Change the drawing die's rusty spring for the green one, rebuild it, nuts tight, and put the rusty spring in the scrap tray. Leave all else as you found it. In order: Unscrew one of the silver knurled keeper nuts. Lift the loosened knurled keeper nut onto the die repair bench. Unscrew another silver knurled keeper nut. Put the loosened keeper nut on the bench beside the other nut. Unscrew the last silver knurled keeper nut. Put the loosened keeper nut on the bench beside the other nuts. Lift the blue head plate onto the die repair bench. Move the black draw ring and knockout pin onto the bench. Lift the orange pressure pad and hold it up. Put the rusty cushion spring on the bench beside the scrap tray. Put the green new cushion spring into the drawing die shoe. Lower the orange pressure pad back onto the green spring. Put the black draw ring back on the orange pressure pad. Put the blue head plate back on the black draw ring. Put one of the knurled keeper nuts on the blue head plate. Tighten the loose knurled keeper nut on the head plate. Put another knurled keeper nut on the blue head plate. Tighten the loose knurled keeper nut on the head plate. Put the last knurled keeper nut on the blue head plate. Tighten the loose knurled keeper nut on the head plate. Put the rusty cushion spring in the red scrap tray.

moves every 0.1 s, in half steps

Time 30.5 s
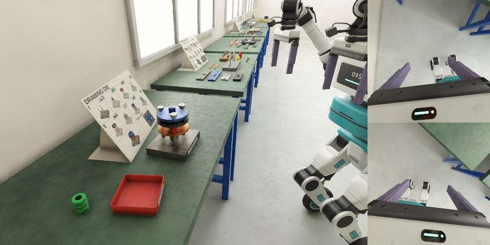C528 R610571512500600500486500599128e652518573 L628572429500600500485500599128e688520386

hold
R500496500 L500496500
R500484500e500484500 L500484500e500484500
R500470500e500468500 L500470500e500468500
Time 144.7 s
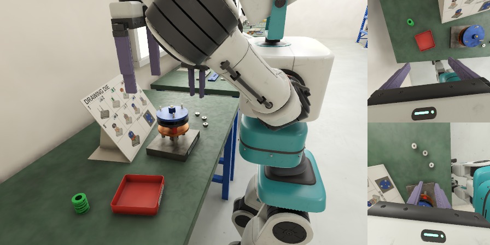C528 R508588485500600500578500438042e552530545 L473539384500600500529500596128e501500321

R431472430500520500500
R429486427499520501500
R429496427499520501500
R433500431499518501500
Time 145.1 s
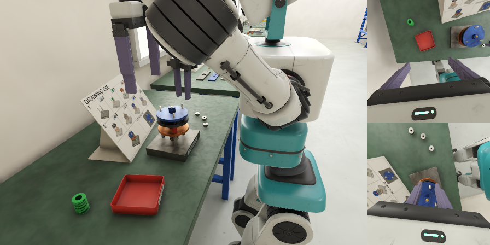C528 R493584469501600500568500426042e534525531 L473539384500600500529500596128e501500321

R444502443499510501500
R457502458499504501500
R473500474500502503500
R485500487
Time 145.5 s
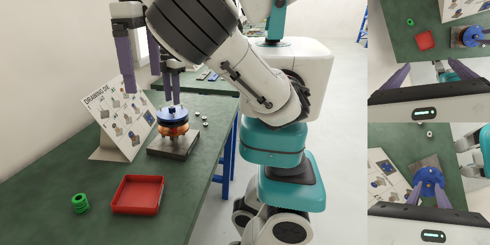C528 R484584459501600500563500423042e525524521 L473539384500600500529500596128e501501321

R495500494
hold
hold
hold
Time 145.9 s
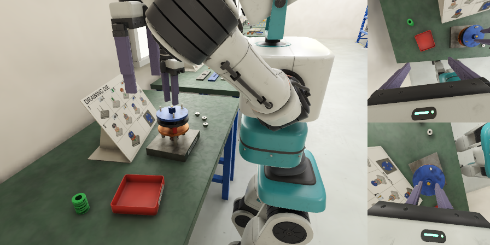C528 R483584458500600500563500423042e525524520 L473539384500600500529500596128e501501321

R500514500
R500526500e500506503
R499534501e500506503
R499534501e498514504
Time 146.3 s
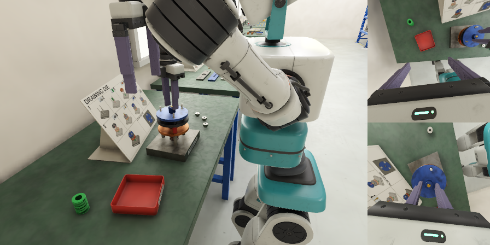C528 R483589458500600500563500423042e524525521 L473539384500600500529500596128e501501321

R500530500500502500500e497514503
R500520500500502500460
R500510500500500500460
R500504500500498500460
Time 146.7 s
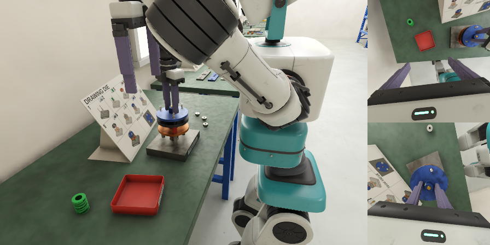C528 R483594458500600500563500422030e524527521 L473539384500600500529500596128e501501321

R500500500500498500460
hold
R500500500500500500500
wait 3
R500488500
R500474500
R500452500
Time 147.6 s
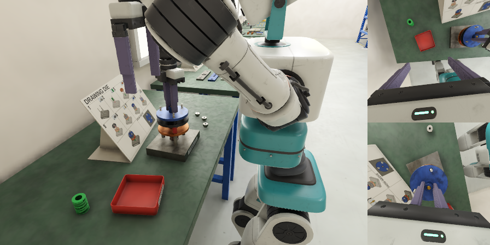C528 R483592458500600500563500423028e524527521 L473539384500600500529500596128e501501321

R500440500
R500444500
R501452499
R500468500
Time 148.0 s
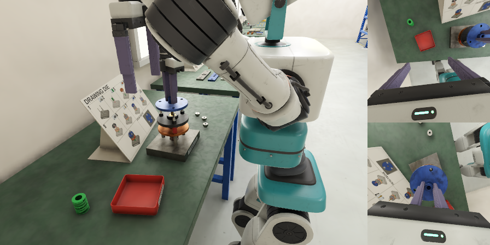C528 R483582459500600500563500423028e525522520 L473539384500600500529500596128e501501321

hold
R501494499
hold
hold
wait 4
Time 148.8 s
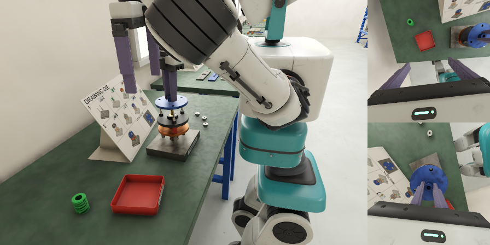C528 R483581458500600500563500423028e525522520 L473539384500600500529500596128e501501321

R505492517
R510492540
R516494567
R521494587
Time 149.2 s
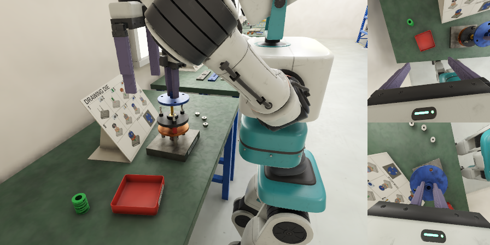C528 R485581469500600500563500423028e530523526 L473539384500600500529500596128e501501321

R522492600
R522494603
R524500598e565516552
R521508590e564514544
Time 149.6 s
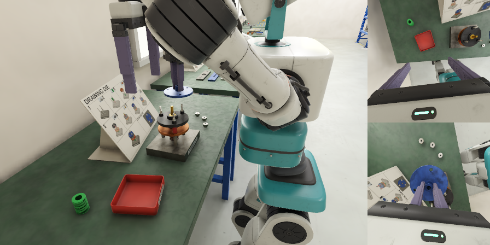C528 R490582491500600499564500423028e544527539 L473539385500600500529500596128e501501321

R517536577e554526537
R514566561e542536530
R510586543e529540522
R508594529e521540516
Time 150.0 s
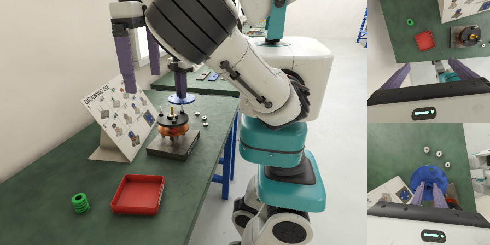C528 R492599504500600500563500423028e553535546 L473539385500600500529500596128e501500321

R505598517e512536510
R504598510
R501592504
R501582501
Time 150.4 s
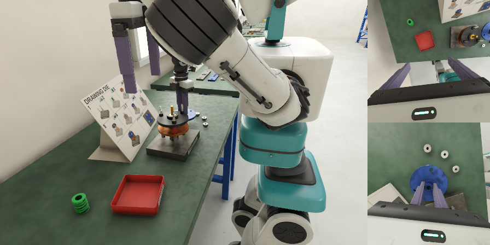C528 R493622506500600500563500423028e555544548 L473539384500600500529500596128e501501321

R500558500
R501536499
R501518499
R500508500
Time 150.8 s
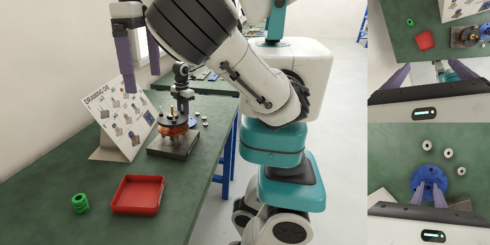C528 R493631506500600500563500423028e554548548 L473539384500600500529500596128e501501321

R499500499
R500506497500500500514
R501504499
hold
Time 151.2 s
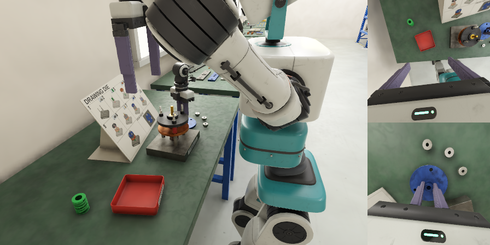C528 R493632506500600500563500423029e553549548 L473539384500600500529500596128e501501321

hold
hold
hold
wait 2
R500482500
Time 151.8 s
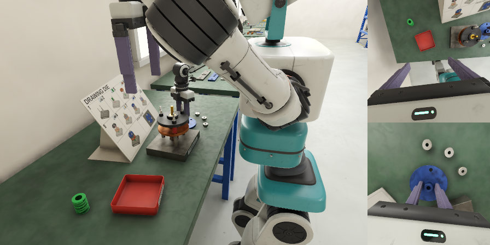C528 R493632506500600500563500423042e554549548 L473539384500600500529500596128e501501321

R500458500
R501430499e507468502 Le499500501
R500408497e507458502
R499396493
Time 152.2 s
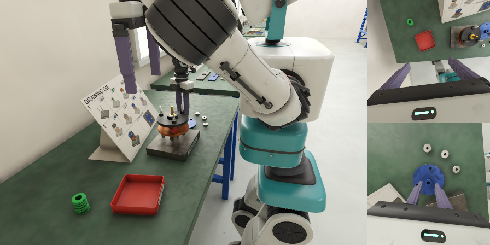C528 R493618506499600500563500423042e555543548 L473539384500600500529500596128e501501321

R498394486
R494394473
R490400460500500500518
R488414440
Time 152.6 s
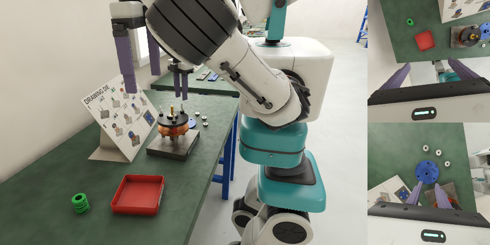C528 R492594500499600500563501423042e552534546 L473539384500600500529500596128e501501321

R484432422
R479460407500500497500e436460453
R478482397
R476496393
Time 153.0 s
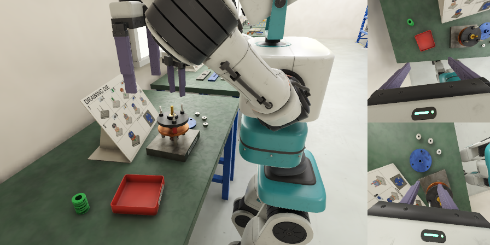C528 R488584481500600500563500423060e538526535 L473539384500600500529500596128e501501321

R476500396
R480500412
R485500432
R491500459
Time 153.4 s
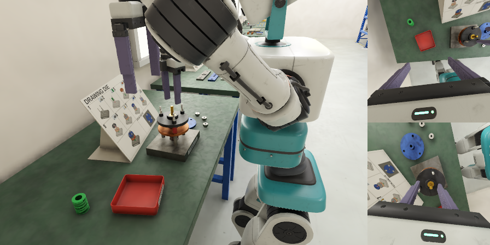C528 R484584461501600501563500423060e526524522 L473539384500600500529500596128e501501321

R496500479
R497500491
hold
hold
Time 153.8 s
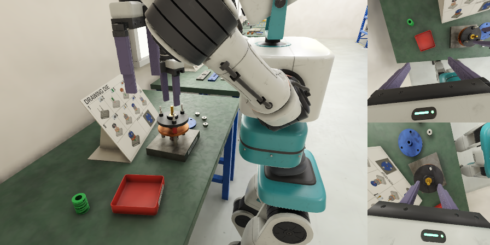C528 R483584458500600500563500423060e524524520 L473539384500600500529500596128e501501321

hold
hold
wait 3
R499514501
R499528501
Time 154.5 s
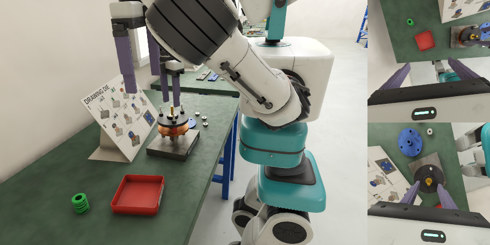C528 R483586458500600500563500423060e524524521 L473539384500600500529500596128e501501321

R500542500
R500552500
R500550500
R500540500
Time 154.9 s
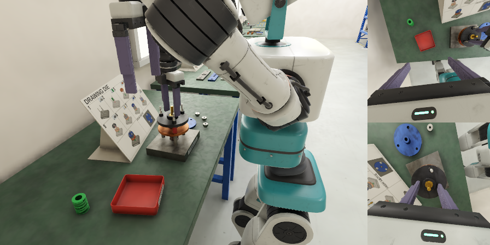C528 R483596458500600500563500423060e523529521 L473539384500600500529500596128e501501321

R500528500
R500520500500502500460
R500510500500502500460
R500504500500498500460
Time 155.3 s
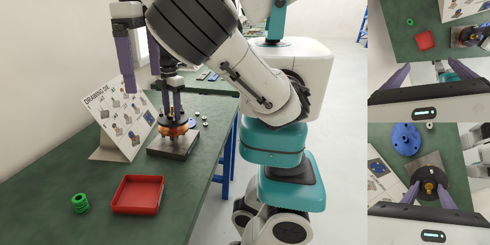C528 R483600458500600500563500422056e523532522 L473539384500600500529500596128e501501321

hold
R500500500500500500460
R500500500500500500490
R500500500500500500490
R500500500500500500490
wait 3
R500490500
R500476500
R500456500
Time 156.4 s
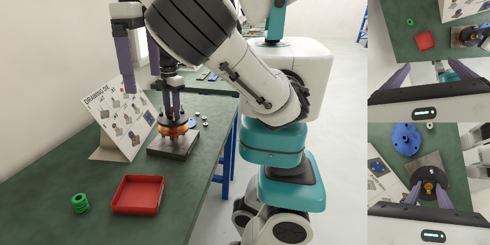C528 R483600458501600500563499423048e523531522 L473539384500600500529500596128e501501321

R500438500e509464497
R500426500
R500428500
R500444500
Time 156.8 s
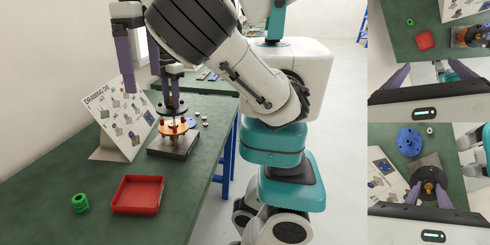C528 R483587459501600500563499423048e524525521 L473539384500600500529500596128e501501321

R501462499
R501476499
hold
hold
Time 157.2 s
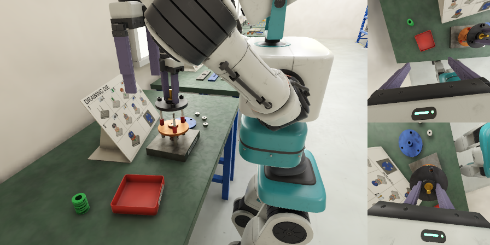C528 R483583458501600500563500423048e525523520 L473539384500600500529500596128e501501321

hold
R501490518
R502490540
R501490568
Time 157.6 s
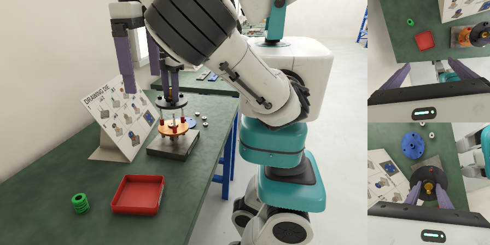C528 R483583464500600500564499423048e527524523 L473539384500600500529500596128e501501321

R503492588
R502492602
R502492605
R502494605
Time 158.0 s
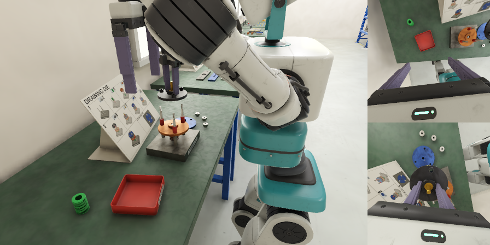C528 R483583487500600500563499423048e537527535 L473539385500600500529500596128e501501321

R502498605e551512540
R502504605501500501500e550514536
R502508605e549514531
R504516601e544516527
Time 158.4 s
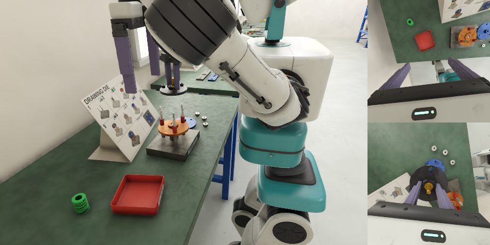C528 R483587510500600500564500423048e548531543 L473539385500600500529500596128e501501321

R501522598e536518521
R500534593e531522518
R500544588e528522515
R502556578e522524512
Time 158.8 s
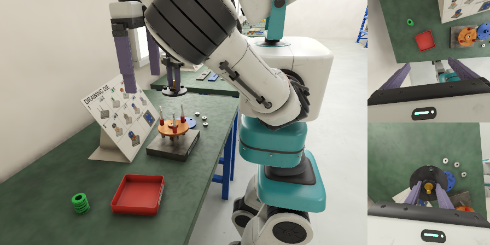C528 R483598531500600500564500423048e555536547 L473539385500600500529500596128e501501321

R502566569e514528509
R501576554e508528506
R500584541e507530504
R499582525e499530501
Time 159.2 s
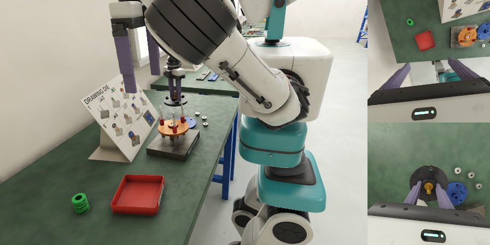C528 R483617543500600500563500423048e558544549 L473539385500600500529500596128e501501321

R501574513e494526500
R500554503e493520498
R499532499e496510498
R499512496e496504498
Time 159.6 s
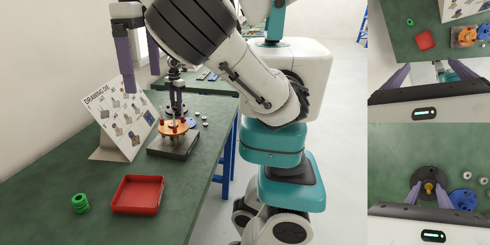C528 R483630544500600500564500423048e557549549 L473539385500600500529500596128e501501321

R500502494e500502500
R500498497e500498500
R501506499500500500512
hold
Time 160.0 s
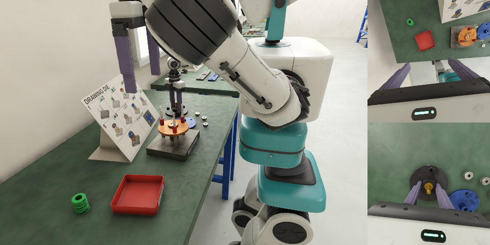C528 R483632544500600500563500423048e556549549 L473539384500600500529500596128e501501321

hold
hold
hold
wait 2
R500502500
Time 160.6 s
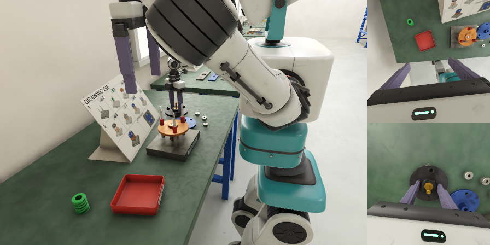C528 R483632544500600500563500423060e556549549 L473539384500600500529500596128e501501321

hold
R500498500
R500484500
R500462500
R501436499
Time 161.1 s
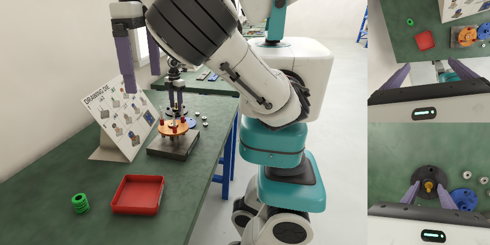C528 R483628544500600500564500423060e557548549 L473539384500600500529500596128e501501321

R500416497
R500404492
R501404480
R500412456
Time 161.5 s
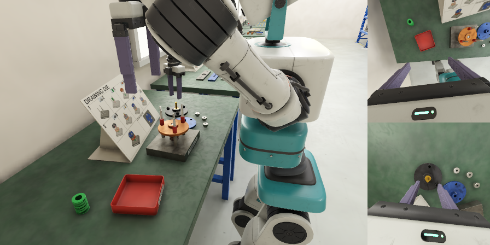C528 R483608541499600500563500423060e558542549 L473539384500600500529500596128e501501321

R499424435
R500438418e482468490
R500452409499500499496
R499462405
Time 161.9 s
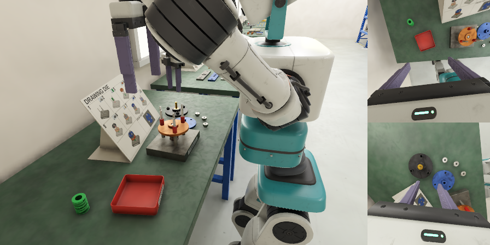C528 R483594525500600500563500423060e554535547 L473539384500600500529500596128e501501321

R497470401
R500476398
R500482398
R499486397
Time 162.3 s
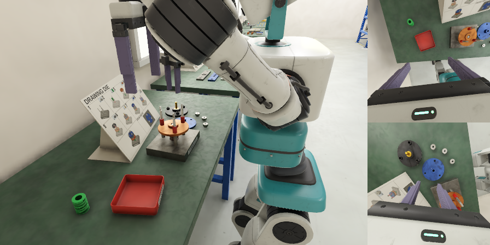C528 R483589502500600500563500423056e546532542 L473539384500600500529500596128e501501321

R498488395e453478465
R498490395e452476460
R499494397
R499496400
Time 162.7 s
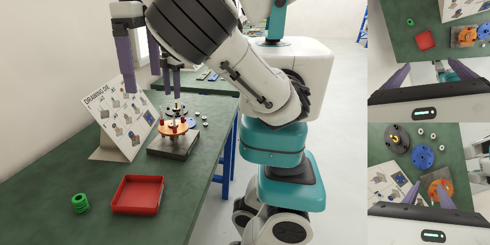C528 R483586479500600500563500423056e535527533 L473539384500600500529500596128e501500321

R499498402
R498498416
R499500435
R500500459
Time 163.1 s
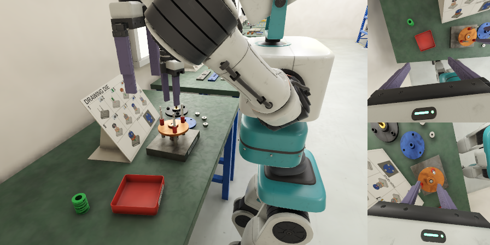C528 R483586461500600500563500423056e526525523 L473539384500600500529500596128e501500321

R499500479
hold
hold
R500500500
hold
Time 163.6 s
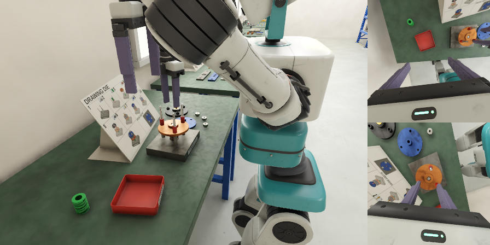C528 R483586458500600500563500423056e524525521 L473539384500600500529500596128e501501321

R500504500
R500518500
R500538500
R500560500
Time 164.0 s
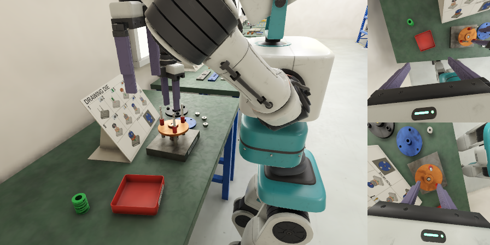C528 R483590458500600500563500423056e524527521 L473539384500600500529500596128e501501321

R500576500
R500576500e494530503
R500566500
R500548500
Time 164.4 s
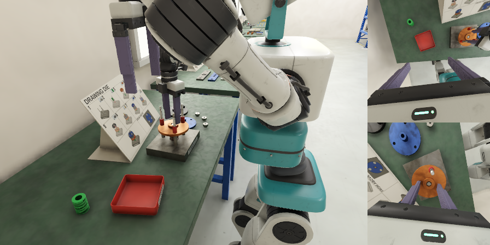C528 R483606458500600500563500423056e523534522 L473539384500600500529500596128e501501321

R500532500500502500460
R500514500500502500460
R500504500500500500460
hold
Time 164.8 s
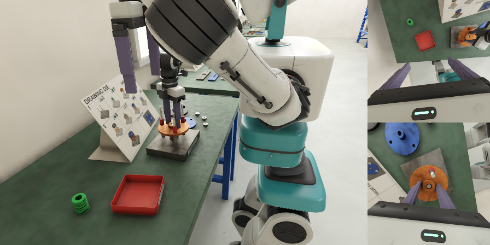C528 R483610458500600500563500422044e522536522 L473539384500600500529500596128e501501321

R500500500501498501460
R500500500501498501490
R500500500500500500490
R501500501500500500490
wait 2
